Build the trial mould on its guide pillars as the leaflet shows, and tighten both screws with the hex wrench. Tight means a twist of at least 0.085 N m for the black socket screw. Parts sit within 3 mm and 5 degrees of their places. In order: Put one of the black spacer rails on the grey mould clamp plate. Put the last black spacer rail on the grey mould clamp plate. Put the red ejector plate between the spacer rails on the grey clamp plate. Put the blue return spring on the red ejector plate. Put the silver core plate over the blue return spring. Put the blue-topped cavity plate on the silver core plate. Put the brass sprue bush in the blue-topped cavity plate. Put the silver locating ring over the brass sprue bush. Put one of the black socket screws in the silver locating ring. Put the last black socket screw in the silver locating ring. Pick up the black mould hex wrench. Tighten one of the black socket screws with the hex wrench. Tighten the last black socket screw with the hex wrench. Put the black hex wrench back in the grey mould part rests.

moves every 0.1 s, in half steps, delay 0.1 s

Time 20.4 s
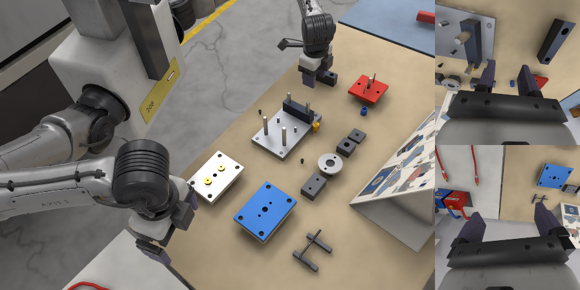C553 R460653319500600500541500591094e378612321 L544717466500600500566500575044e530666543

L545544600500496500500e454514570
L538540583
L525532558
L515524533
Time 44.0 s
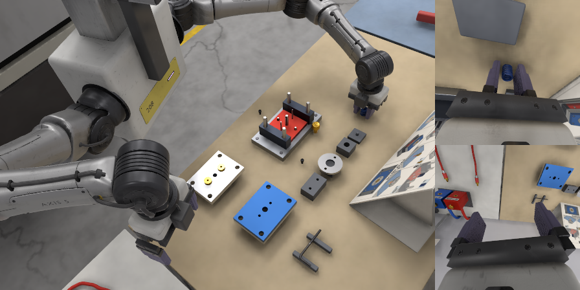C553 R460653319500600500541500591094e378612321 L579740447500600500574500432029e538678515

L500500500500500500496
L500500500500500500497
hold
L500500500500500500497
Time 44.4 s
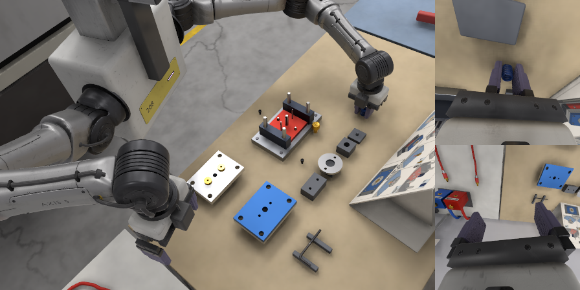C553 R460653319500600500541500591094e378612321 L579740447500600500574500432023e538678515

hold
L500500500500500500497
hold
hold
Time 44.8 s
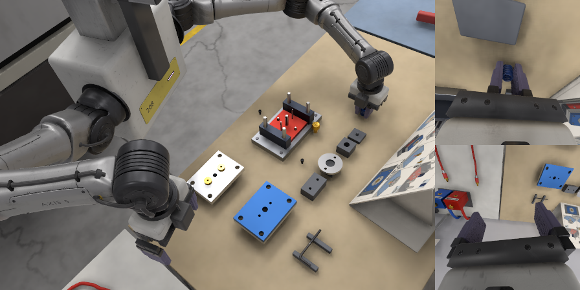C553 R460653319500600500541500591094e378612321 L579740447500600500574500432019e538678515

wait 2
L496488500
L488476499e501482508
L467456495e501472514
L443438491e498468524
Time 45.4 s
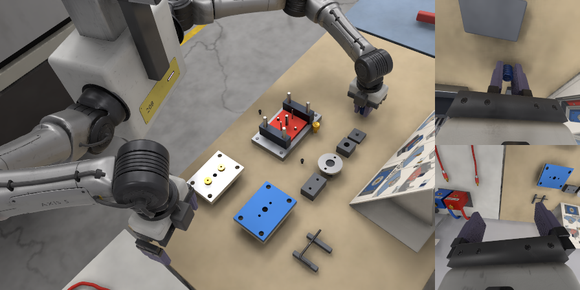C553 R460653319500600500541500591094e378612321 L577737447501600500574500432019e538675517

L412426486e497466528
L392420484e496462526
L382424483e499462516
L380432483e499468508
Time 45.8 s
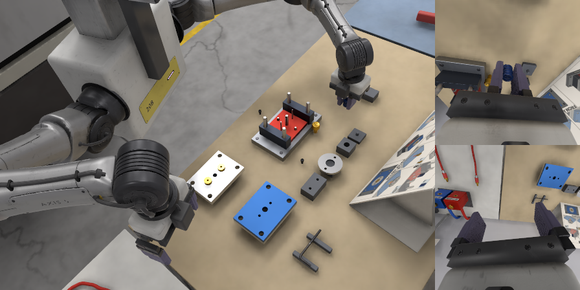C553 R460653319500600500541500591094e378611321 L561723444501600500574499432019e538669522

L378452483e501478494
Re500500500 L380472481e503484486
L390500482e504496478
Re500506502 L402520487
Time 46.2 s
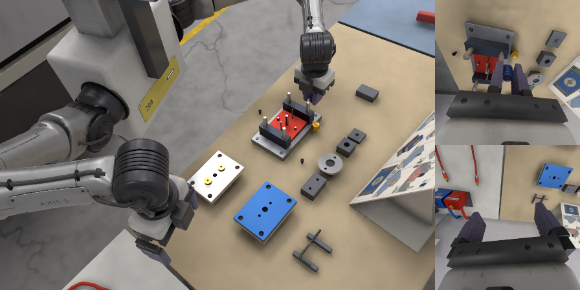C553 R460653319500600500541500591094e378612321 L533712439501600500574499432019e538664520

L433528490
L461532491
L484526497
L494510501
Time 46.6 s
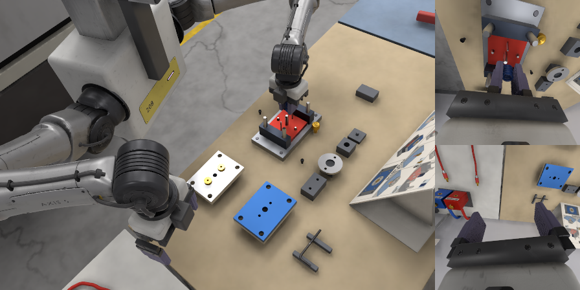C553 R460653319500600500541500591094e378612321 L521717437501600500574499432019e539666517

hold
hold
hold
hold
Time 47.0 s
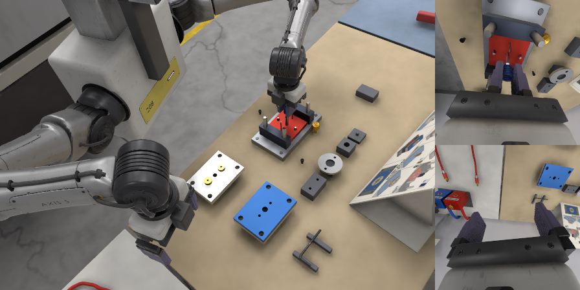C553 R460653319500600500541500591094e378612321 L520719437500600500574500432019e539666517

L500504500
L498510498
L498514498
L498516500
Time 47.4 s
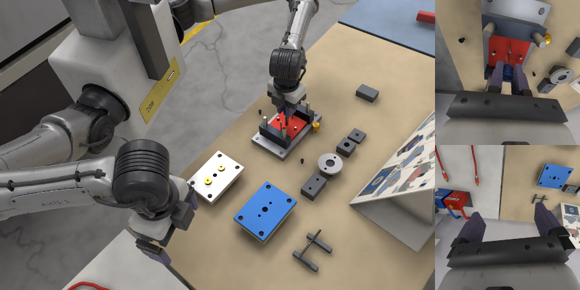C553 R460653319500600500541500591094e378612321 L520720437500600500574500432019e539667516

L500518500
L500522500
L500532500
L500540500
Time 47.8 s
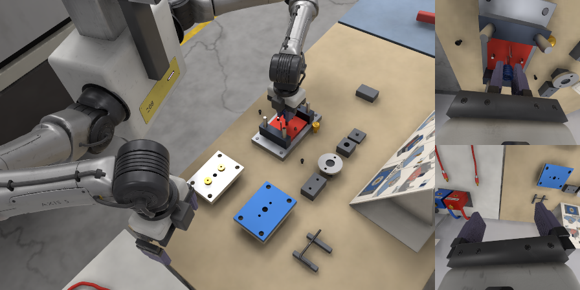C553 R460653319500600500541500591094e378612321 L520726437500600500574500432019e539671516

L500538500
L500530500
L500520500
L500512500
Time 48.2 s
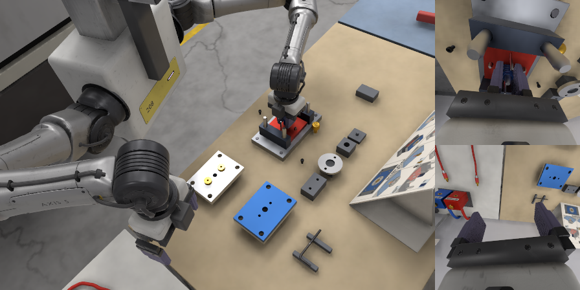C553 R460653319500600500541500591094e378612321 L520732437500600500574500432019e538674516

hold
hold
L500500500
hold
hold
hold
L500500500500500500510
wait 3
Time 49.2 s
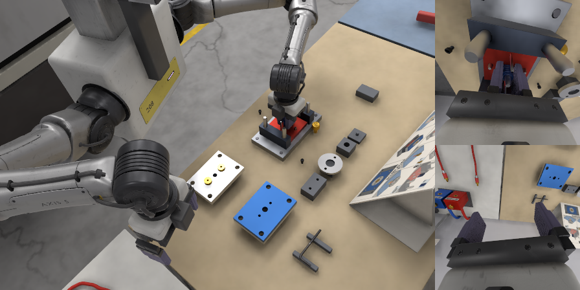C553 R460653319500600500541500591094e378612321 L520732437500600500574500432023e538675516

hold
hold
L500496500
L500490500
L500474500
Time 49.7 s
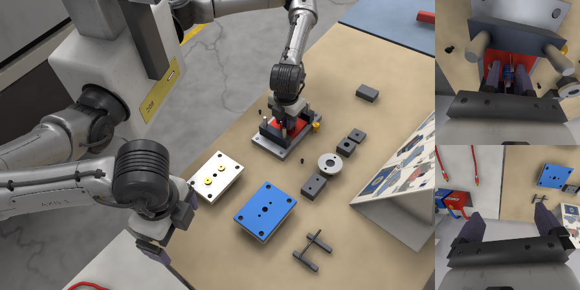C553 R460653319500600500541500591094e378612321 L520732437500600500574500432029e538674516

L500448500
L498430498500504500540
L487430489500512502540
L468444475500526502540
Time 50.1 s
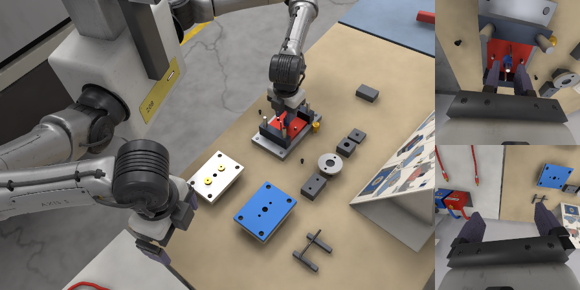C553 R460653319500600500541500591094e378612321 L519720437500600500572500431029e539667515

L442466457500548500540
L423486443500564500540e504486409
L409502432500572500540
L405512428500578500540
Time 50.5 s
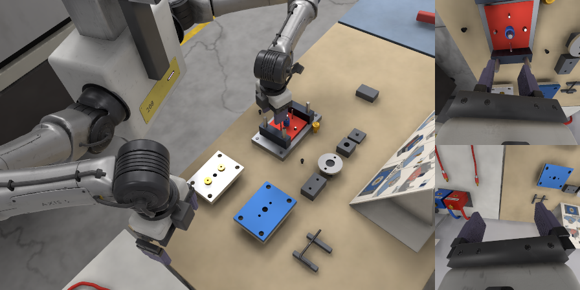C553 R460653319500600500541500591094e378611321 L506714427500600500541500409055e540664498

L403520428500580500534
L403524428500578500500
L403526428500578502500
L405526430498578502500
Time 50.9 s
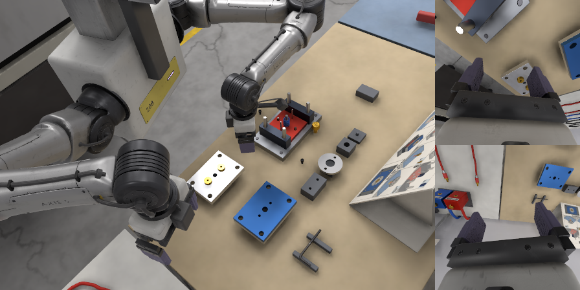C553 R460653319500600500541500591094e378611321 L485718411500600501483501401093e535668471

L412526434498572500500
L425524445498560500500
L448518461498542500500
L472514478500524500500
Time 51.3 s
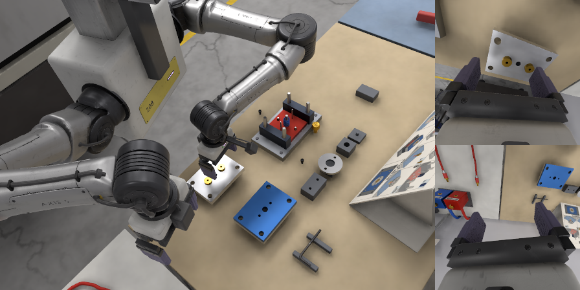C553 R459653319500600500541500591094e378611321 L467724398500600500438500422094e526672453

L489508493500510500500
hold
hold
L502508500
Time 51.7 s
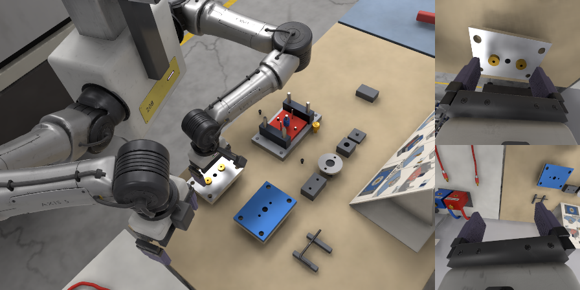C553 R460653319500600500541500591094e378611321 L465725396500600500432500426094e525672451

L502516498
L500518498
L500518500
L500520500
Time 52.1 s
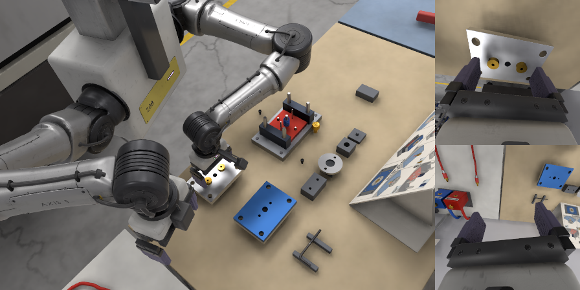C553 R460653319500600500541500591094e378611321 L465728396500600500433500426094e525674451

L500518500e500506500
L500512500498500502500e502502504
L500508500
L500504500500500500500
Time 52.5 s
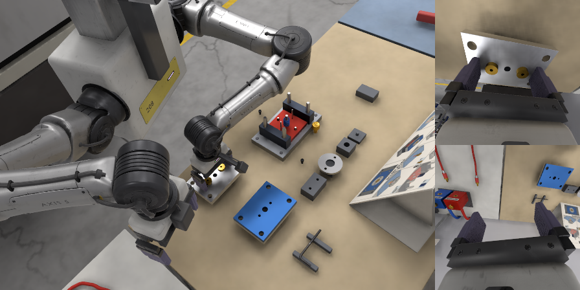C553 R460653319500600500541500591094e378612321 L465731396500600500433499426094e525675451

L500502500
hold
L500500500500500500493
hold
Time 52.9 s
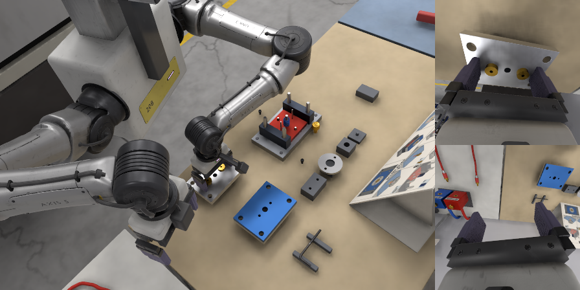C553 R460653319500600500541500591094e378611321 L465732396500600500433499426094e525675451

L500500500500500500493
hold
L500500500500500500493
L500500500500500500493
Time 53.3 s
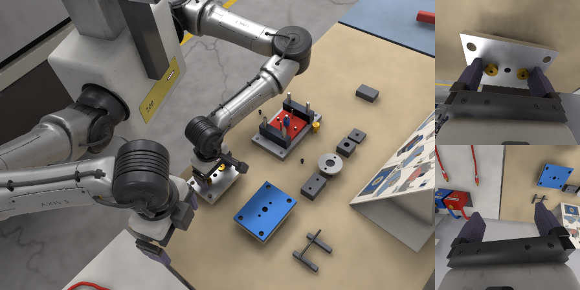C553 R460653319500600500541500591094e378611321 L465732396500600500433499426084e525675451

L500500500500500500493
L500500500500500500493
hold
hold
L500500500500500500493
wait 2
L502488502
L509474507
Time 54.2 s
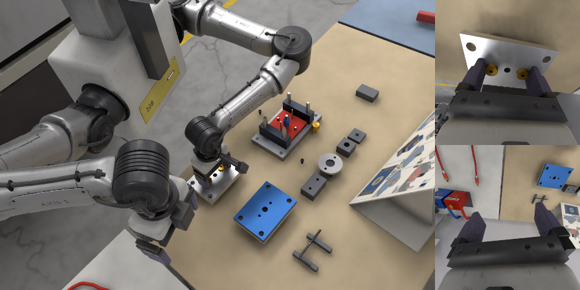C553 R460653319500600500541500591094e378611321 L465732396500600500433499426078e525675451

L528448520
L551424535
L575414553
L590416564
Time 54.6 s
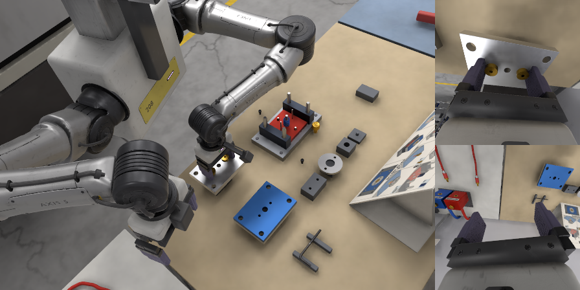C553 R459653319500600500541500591094e378611321 L473720402499600499433499426078e532667463

L597434572
L597454572
L597478572
L597494572
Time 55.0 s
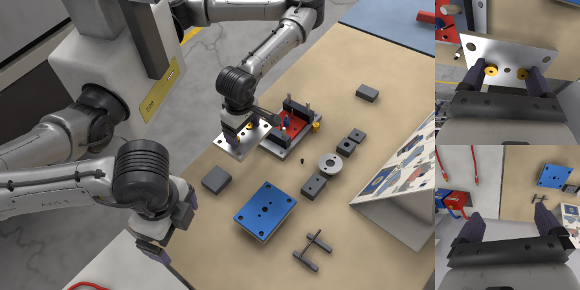C553 R460653319500600500541500591094e378611321 L490709415499600499433499426078e538662482

L597504574e507500618
L595504572
L582502559
L562502545
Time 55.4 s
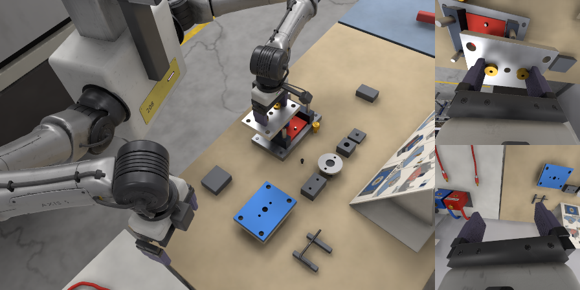C553 R459653319500600500541500591094e378612321 L511709431499600500433499426078e540662507

L536502525
L517498511
L506496503
hold
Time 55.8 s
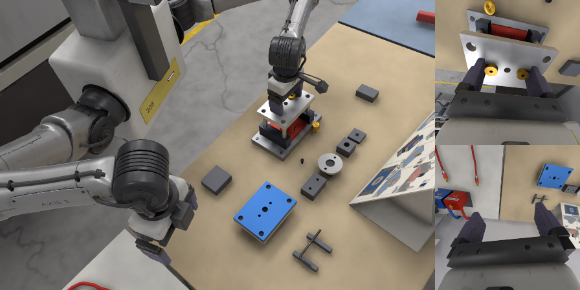C553 R459653319500600500541500591094e378612321 L520710437499600500433499426078e538663517

hold
hold
L500502498
L502506498
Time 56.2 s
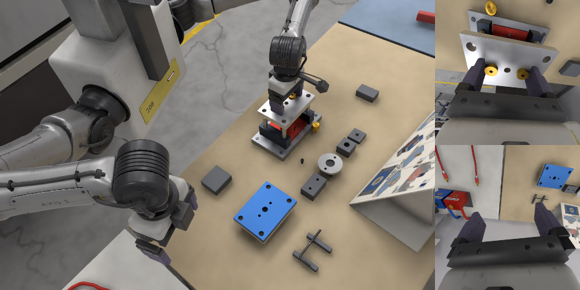C553 R459653319500600500541500591094e378612321 L520710438499600500433499426078e538663517

L502510498
L502512498
L500516500
L500518500
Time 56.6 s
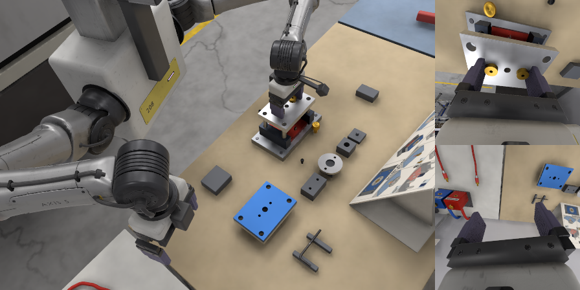C553 R460653319500600500541500591094e378612321 L520713437499600500433499426078e539665517

L500526500
L500532500
L500532500
L502524500
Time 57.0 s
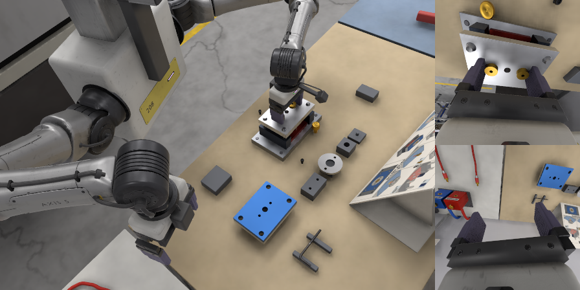C553 R459653319500600500541500591094e378612321 L520720437499600500433499426078e539669517

L502514500e500502500
L502506500e500496498
L502502500
hold
